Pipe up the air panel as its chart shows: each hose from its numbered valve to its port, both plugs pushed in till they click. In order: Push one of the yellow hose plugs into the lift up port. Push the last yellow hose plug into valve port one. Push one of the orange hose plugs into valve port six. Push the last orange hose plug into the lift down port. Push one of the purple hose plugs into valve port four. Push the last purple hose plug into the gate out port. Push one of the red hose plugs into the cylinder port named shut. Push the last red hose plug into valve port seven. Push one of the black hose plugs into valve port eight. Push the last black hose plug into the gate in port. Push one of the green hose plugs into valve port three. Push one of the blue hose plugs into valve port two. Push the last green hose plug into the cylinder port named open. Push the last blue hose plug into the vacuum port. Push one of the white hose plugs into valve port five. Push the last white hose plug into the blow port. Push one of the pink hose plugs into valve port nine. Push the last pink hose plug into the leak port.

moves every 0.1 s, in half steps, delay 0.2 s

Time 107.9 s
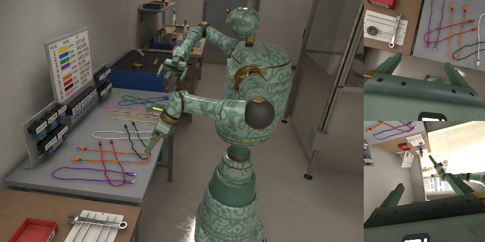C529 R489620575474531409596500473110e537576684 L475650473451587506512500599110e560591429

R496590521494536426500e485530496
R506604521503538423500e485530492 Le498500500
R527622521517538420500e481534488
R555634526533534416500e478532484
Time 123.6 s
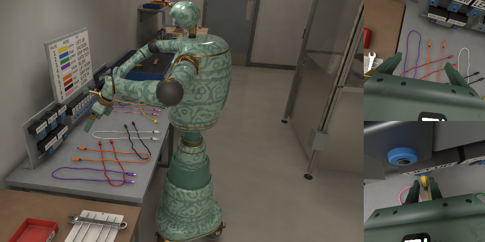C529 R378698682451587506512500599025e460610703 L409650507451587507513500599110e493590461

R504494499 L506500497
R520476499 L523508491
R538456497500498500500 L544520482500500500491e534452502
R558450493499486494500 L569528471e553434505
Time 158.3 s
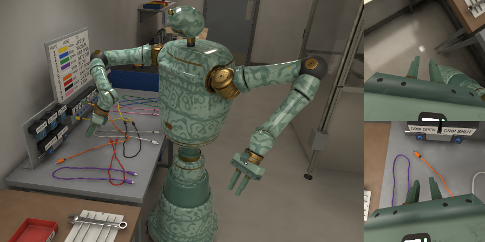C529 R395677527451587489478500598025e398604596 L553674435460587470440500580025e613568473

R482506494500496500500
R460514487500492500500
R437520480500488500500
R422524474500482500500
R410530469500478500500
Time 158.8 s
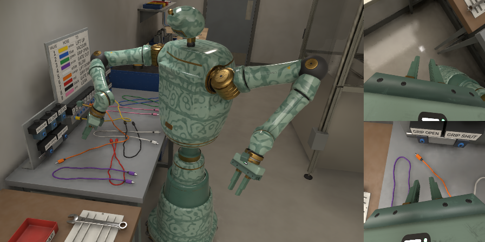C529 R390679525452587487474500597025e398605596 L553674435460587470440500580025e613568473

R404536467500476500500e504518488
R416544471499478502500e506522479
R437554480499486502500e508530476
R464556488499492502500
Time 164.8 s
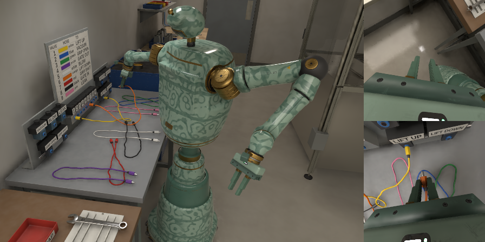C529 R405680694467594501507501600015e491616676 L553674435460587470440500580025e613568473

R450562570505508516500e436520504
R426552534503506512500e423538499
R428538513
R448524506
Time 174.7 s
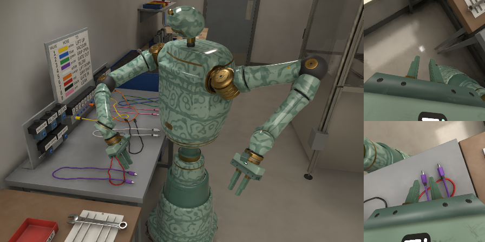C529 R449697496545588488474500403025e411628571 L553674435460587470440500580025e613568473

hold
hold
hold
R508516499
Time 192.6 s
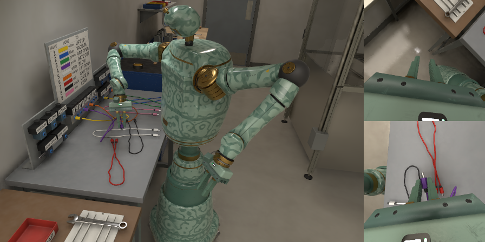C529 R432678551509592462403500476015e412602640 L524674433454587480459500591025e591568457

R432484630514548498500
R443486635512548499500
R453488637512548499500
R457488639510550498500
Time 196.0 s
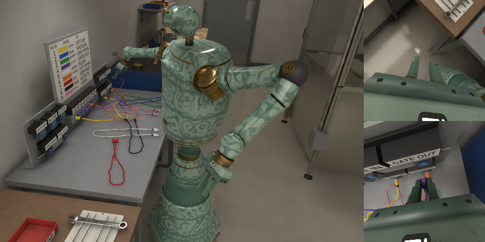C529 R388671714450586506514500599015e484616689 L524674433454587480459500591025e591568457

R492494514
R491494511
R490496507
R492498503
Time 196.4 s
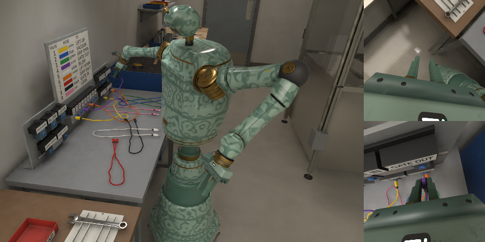C529 R386670716450586506514501599015e482616689 L524674433454587480459500591025e591568457

R490500502
R488500501
R488498501
R488498501
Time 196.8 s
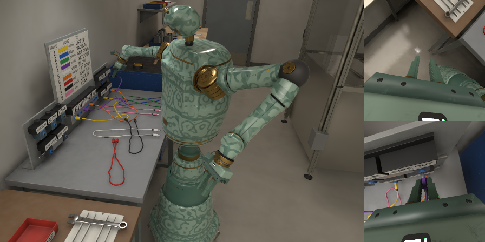C529 R384670716450586506513500599015e480615689 L524674433454587480459500591025e591568457

hold
R493498501
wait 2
R486498502
R476498504
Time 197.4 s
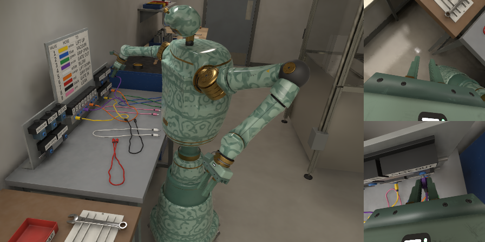C529 R383670717451587506513500599015e478614689 L524674433454587480459500591025e591568457

R472498503
R470498504
R472498505
R480498504
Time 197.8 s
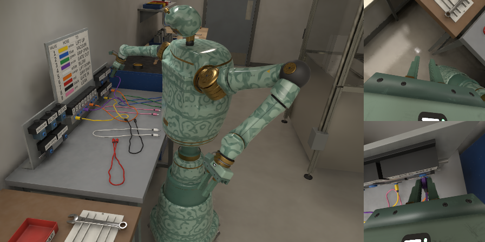C529 R382670717452587506513501599015e475613689 L525674433454586480459500591025e591568457

R488498503
R496498500e513512499
R500498500
R504498500
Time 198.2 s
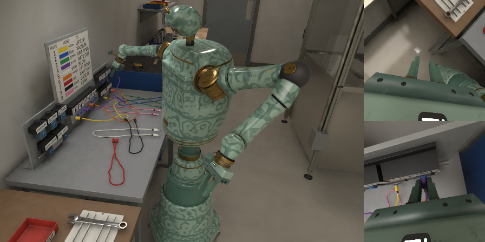C529 R381670717452587506513500599015e474613689 L525674433454586480459500591025e591568457

R505498498
hold
hold
R503498497500500500510
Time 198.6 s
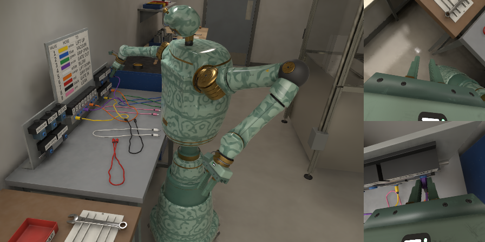C529 R381670717450586507513500599015e476615689 L524674433454587480459500591025e591568457

hold
hold
R502498501
hold
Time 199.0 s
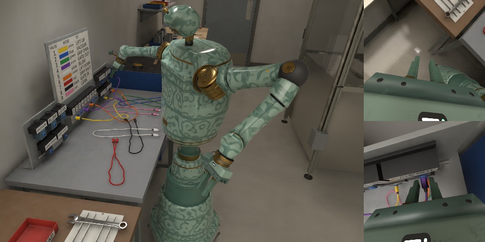C529 R381670717450586507514500599025e477615689 L524674433454587480459500591025e591568457

hold
hold
hold
R520478496 L478502514501516498500
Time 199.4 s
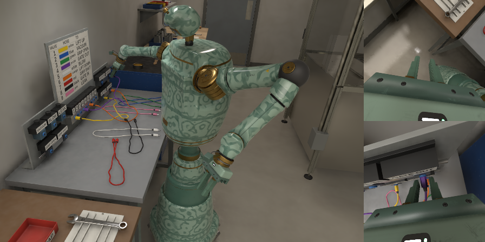C529 R382670717450586507514500599025e477615689 L524674433454587480459500591025e591568457

R543454493500498500500 L452506529502534495500
R569442483498494499500 L431512541501550492500
R584440465498492499500e589502497 L415514552500560489500
R566454431500488500500e578502493 L406514558500566491500e393508425
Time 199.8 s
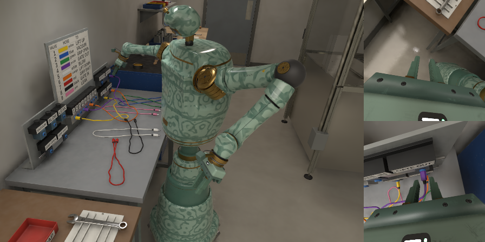C529 R388663716450586506513500599025e482614689 L517674437454588488475500597025e586567452

R535468393500484500500e553496494 L401514563501572494500e398522434
R510480371499482497500e525490498 L397514563501574498500e416546444
R496486364499480497500e501488503 L394516564501574503500e455594453
R489492374498480499500e484488506 L408512557503566503500e497636468
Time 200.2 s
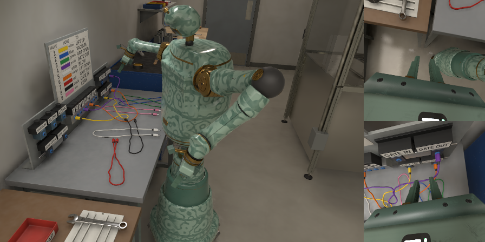C529 R399654698449586502504500600025e498614688 L497678450460591511526500597025e565569436

R489492385498482499500e475488506 L426506548505556504500
R487494389498482499500e466488507 L436504539504548506500e518696513
R484494376498480499500e451486506 L442506535502542505500e489678524
R481492364500478500500e435484508 L448506531503536503500e464628521
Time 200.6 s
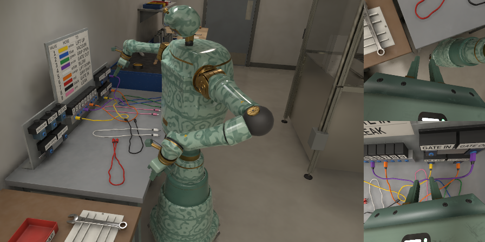C529 R398652675450586496492500600025e496611689 L480680461466590529563499577025e561597429

R480492359500478500500e419480505 L469504519501520503500e473562512
R481492362498478499500e408474500
R484490361497480501500e395474490
R482490360497480501500
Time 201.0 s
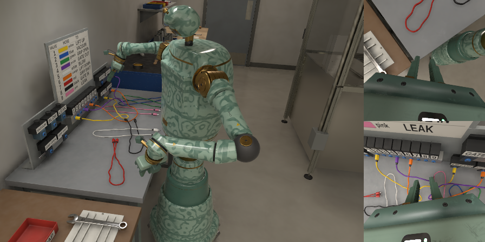C529 R393651643452587488475500597025e482608691 L470681467472588538581500559025e557625433

R482490365500482500500
R484494376500486500500
R487492398499490502500
R493494429498492499500
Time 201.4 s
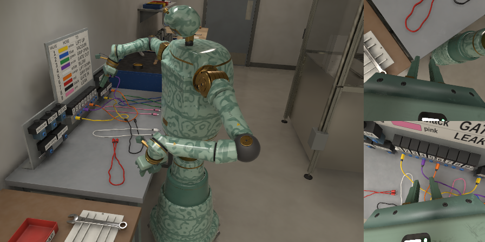C529 R390649614454587482462500593025e458601686 L470681467472588538580500559025e557625433

R496496465
R498498490
R500498500499500502500
hold
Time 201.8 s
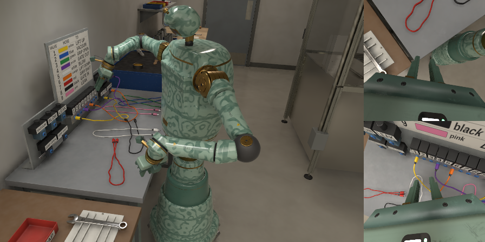C529 R388648602455587479459500591025e442596679 L470681467472588538580500560025e557625433

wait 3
R499500502
L500498500
hold
hold
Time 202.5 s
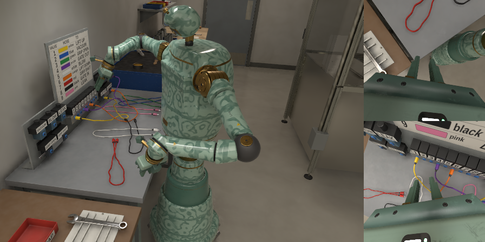C529 R388648602454587479458500591025e443596679 L470681467472588538580500560025e557624433

hold
B499498497
B498492490
B496485481
B493479473
R500500506 B491473465
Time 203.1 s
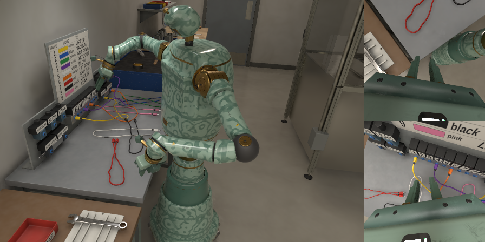C529 R389648604454587480460500592025e444596681 L469681468472588538581500558025e555624434

B490468458
B488463452
B486459448
B485457444
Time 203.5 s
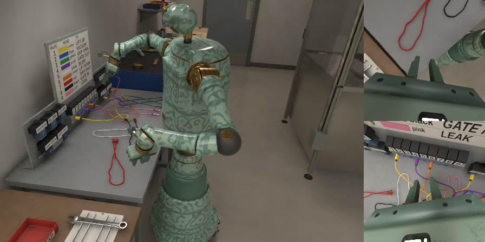C529 R392648629452587484469500595025e455596700 L459681486476588541587500550025e541624443

B484455442
B484455442
B485456442
B486458444
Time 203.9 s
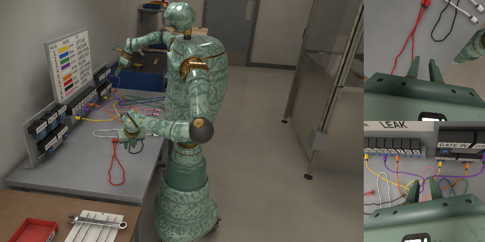C529 R404648669451587492485500599025e478596728 L446681517483588544594500535025e520624460

B487460448
B488463454
B490469461
B492475467
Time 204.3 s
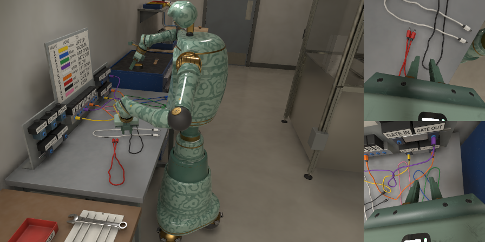C529 R422648706450587501502500600025e504596752 L438681549491588546598500519025e501625481

B494481475
B496487484
B498494493
hold
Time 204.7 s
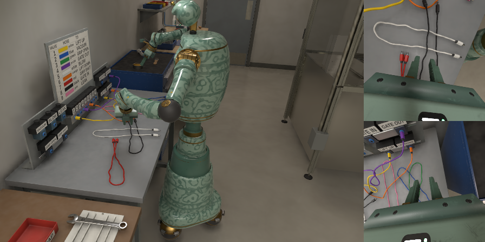C529 R436648727450587506512500599025e523596765 L436681569495588547600500509025e492625495

hold
hold
hold
L476508489
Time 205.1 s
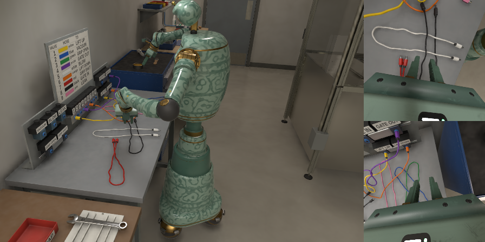C529 R438648729450587506513500599025e525596766 L436681571496588547600500508025e491624497

L450522474500498500500
L435540466
L433552467500498500500
L452558476
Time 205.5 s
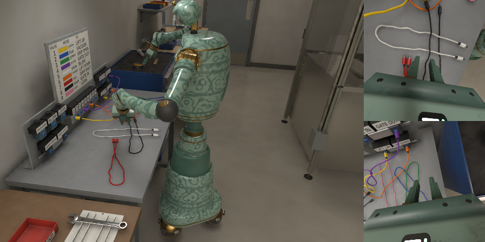C529 R438648730450587506513500599025e525596766 L431683569496588547600500508025e490627499

L476554487
L493534495
hold
hold
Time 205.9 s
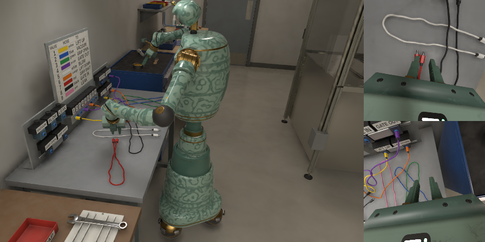C529 R437648730450587506513500599025e525596766 L420695564496588548600500509025e486636504

hold
hold
L503508475498500500488
L508518453
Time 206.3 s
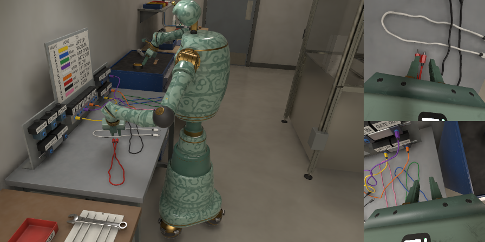C529 R438648730450587506513500599025e525596766 L420697563495588547600500509025e486637505

L509530448
L506536455
L504536471
L502530488
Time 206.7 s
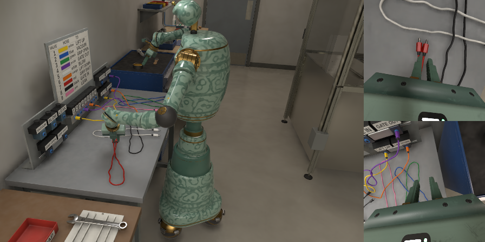C529 R438648729450587506513500599025e525596766 L421701554495588547600500509013e489636503

L501518496
L502506498500498500529
hold
hold
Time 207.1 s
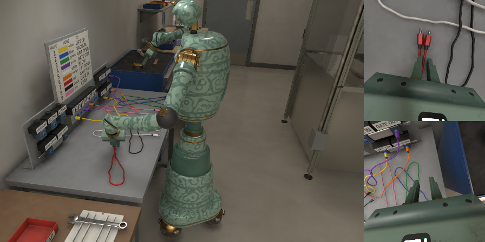C529 R438648730450587506513500599025e525596766 L422706552495588547600500509013e490638504

hold
L498500502
L497500508
L496502517500500498496
